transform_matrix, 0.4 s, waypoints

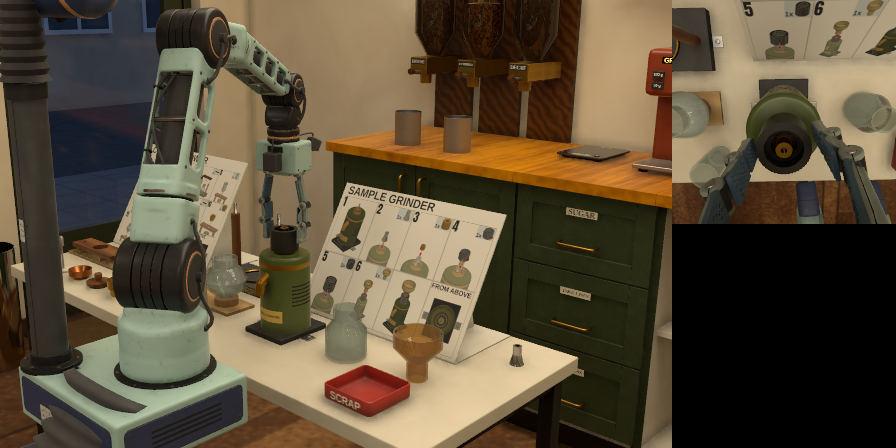R 474 220 216, 0 0 -100, 24 -97 0, 67. Base. Camera -605 -959 656, 70 67 -26, 69 -72 0
matrix: 0.970 0.244 0.002 0.474 0.244 -0.970 0.000 0.220 0.002 0.000 -1.000 0.216; gripper: 0.067
base: 0.000 0.000 0.000

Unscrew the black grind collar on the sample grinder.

matrix: 0.966 -0.260 0.002 0.474 -0.260 -0.966 0.000 0.220 0.002 0.000 -1.000 0.216
